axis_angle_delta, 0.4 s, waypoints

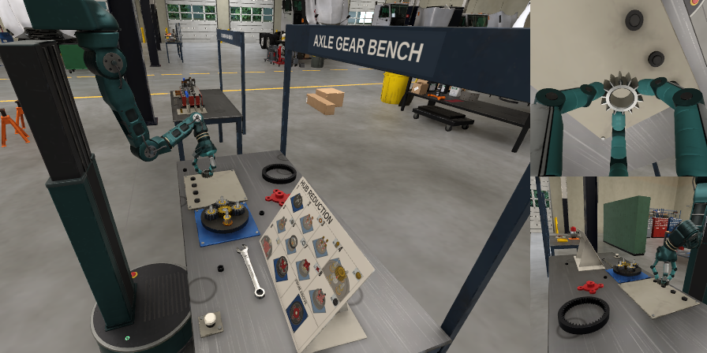R 389 97 83, 0 1 -100, -38 93 0, 43, tips 0 -28 151, 30 17 152, -24 14 151. Base. Camera 255 -1100 708, 30 82 -49, 94 -33 2

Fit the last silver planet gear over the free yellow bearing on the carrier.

position: 0.9 -15.9 4.1; rotation: -0.01 -0.02 -1.00 9.0; gripper: 2.9; thumb: 0.1 1.0 -0.4; index: -2.1 -1.4 -1.0; middle: 1.6 -0.3 -0.6
base: 0.0 0.0 0.0
